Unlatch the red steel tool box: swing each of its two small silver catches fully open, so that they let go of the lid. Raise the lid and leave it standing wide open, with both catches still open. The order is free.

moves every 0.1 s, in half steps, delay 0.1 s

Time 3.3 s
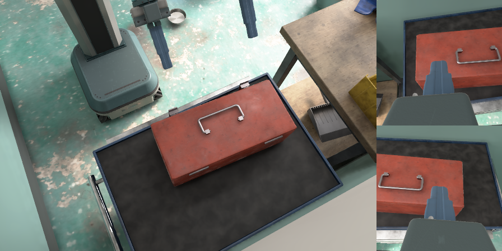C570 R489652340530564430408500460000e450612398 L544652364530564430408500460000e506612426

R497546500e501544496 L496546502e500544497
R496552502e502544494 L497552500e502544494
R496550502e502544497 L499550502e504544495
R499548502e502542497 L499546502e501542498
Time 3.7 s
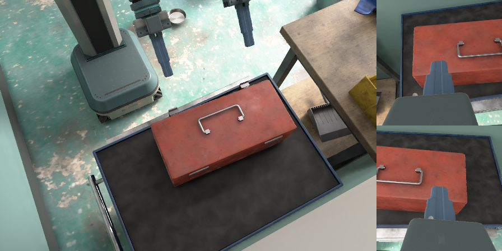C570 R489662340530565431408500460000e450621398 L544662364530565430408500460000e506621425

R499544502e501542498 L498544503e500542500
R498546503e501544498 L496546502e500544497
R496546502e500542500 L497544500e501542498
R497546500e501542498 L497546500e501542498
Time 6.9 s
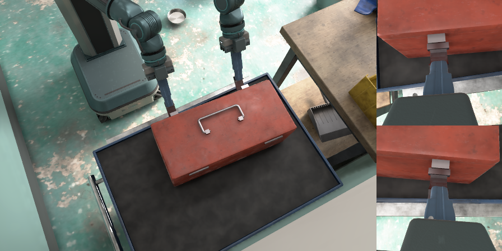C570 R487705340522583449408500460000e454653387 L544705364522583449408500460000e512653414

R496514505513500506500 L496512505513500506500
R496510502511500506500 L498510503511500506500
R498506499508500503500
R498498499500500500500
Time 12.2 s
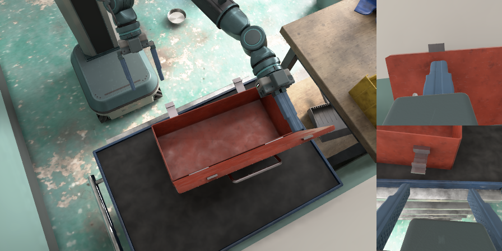C570 R471697353528571435408499460080e433653408 L570661305540513409408500460000e527653381

hold
L497496500
L495496506500500500540
L487502526502500501540
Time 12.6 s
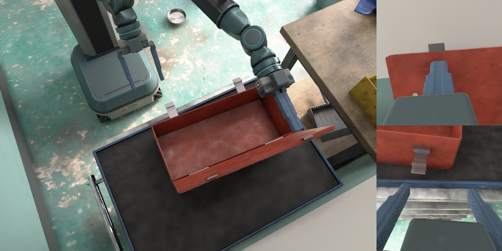C570 R471697353528571435408499460080e433653408 L569661305540513409408500460000e527653381

L477506548506500502540
L469510568506502502540
L465514577508502503540
L464516581509500505540
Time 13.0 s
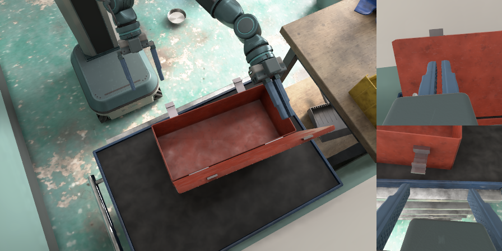C570 R471697353528571435408499460080e433653408 L565664317539517409408500461013e523653390

L461516581509500505540
L462516583509500502540
L464516581509500502531
L464516581509500505500
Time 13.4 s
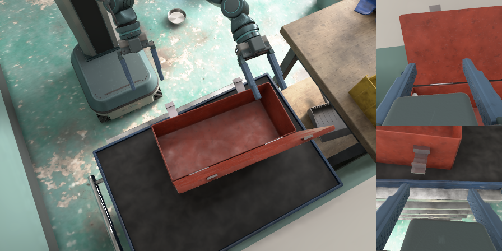C570 R471697353528571435408499460080e433653408 L557668335538524411408500460071e515653407

L462516583509500505500
L461516584509500505500
L463514578508500503500
L471510562506500502500
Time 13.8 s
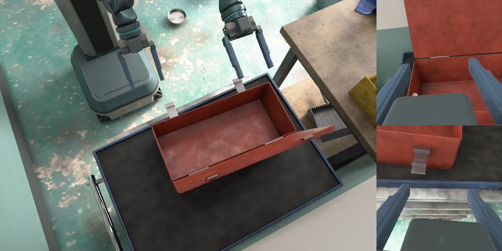C570 R471697353528571435408499460080e433653408 L549672353538531413408500460080e507653423

L480508541506500502500
L489504520
hold
hold
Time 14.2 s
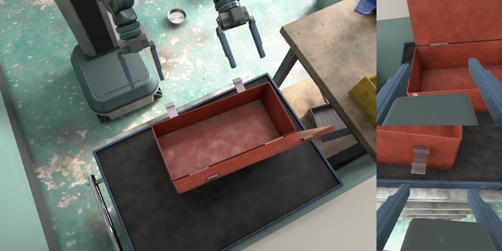C570 R471697353528571435408499460080e433653408 L546674360537534414408500460080e503653431

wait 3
L499494502
hold
hold
L498496503
hold
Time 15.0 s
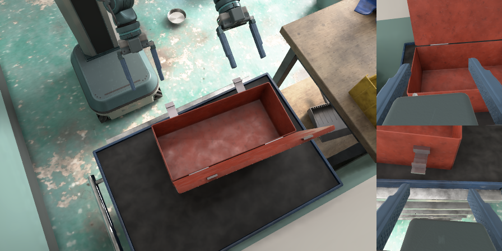C570 R471697353528571435408499460080e433653408 L546674360537534414408500460080e503653431

hold
hold
hold
hold
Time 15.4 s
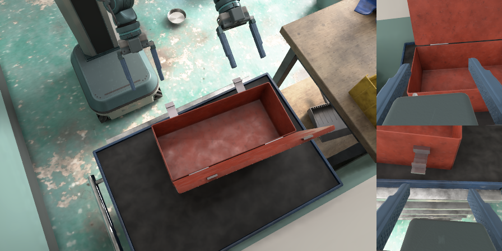C570 R471697353528571435408499460080e433653408 L546674360537534414408500460080e503653431

done
